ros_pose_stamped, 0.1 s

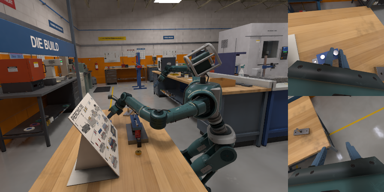R 441 -296 186, 63 11 -77, 18 -98 1, 62. L 660 260 58, 70 -6 -71, -9 -100 -1, 16. Base. Camera 130 1196 445, 27 -94 -23, -96 -27 -4
right_pose: {position: {x: 0.4415, y: -0.2962, z: 0.1857}, orientation: {x: -0.937, y: -0.087, z: -0.337, w: 0.027}}
right_gripper: {position: 0.0619}
left_pose: {position: {x: 0.6597, y: 0.2596, z: 0.0580}, orientation: {x: 0.923, y: -0.043, z: 0.381, w: 0.015}}
left_gripper: {position: 0.0156}
base: {forward: 0.0000, left: 0.0000, turn_left: 0.000}

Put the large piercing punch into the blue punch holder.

right_pose: {position: {x: 0.4415, y: -0.2961, z: 0.1856}, orientation: {x: -0.937, y: -0.087, z: -0.337, w: 0.027}}
left_pose: {position: {x: 0.6597, y: 0.2596, z: 0.0619}, orientation: {x: 0.924, y: -0.044, z: 0.381, w: 0.015}}
left_gripper: {position: 0.0000}
base: {forward: 0.0000, left: 0.0001, turn_left: 0.000}
